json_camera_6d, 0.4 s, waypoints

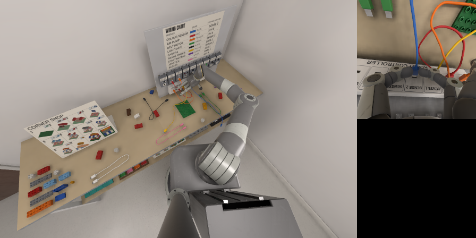R 100 -311 1131, -27 14 95, -80 52 -30, 11, tips 0 -20 158, 30 126 155, 0 14 160, -30 126 155. Base. Head -4 62. Camera 928, 0 -47 -88
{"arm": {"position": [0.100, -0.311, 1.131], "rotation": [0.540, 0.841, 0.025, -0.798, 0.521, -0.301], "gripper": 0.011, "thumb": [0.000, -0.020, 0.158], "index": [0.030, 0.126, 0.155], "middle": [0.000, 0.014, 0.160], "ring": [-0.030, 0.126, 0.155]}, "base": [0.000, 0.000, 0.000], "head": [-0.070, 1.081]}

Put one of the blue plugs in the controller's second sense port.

{"arm": {"position": [0.100, -0.311, 1.131], "rotation": [0.539, 0.842, 0.023, -0.799, 0.520, -0.301], "gripper": 0.000, "thumb": [0.000, -0.011, 0.153], "index": [0.030, 0.126, 0.155], "middle": [0.000, 0.001, 0.153], "ring": [-0.030, 0.126, 0.156]}, "base": [0.000, 0.000, 0.000], "head": [-0.068, 1.081]}
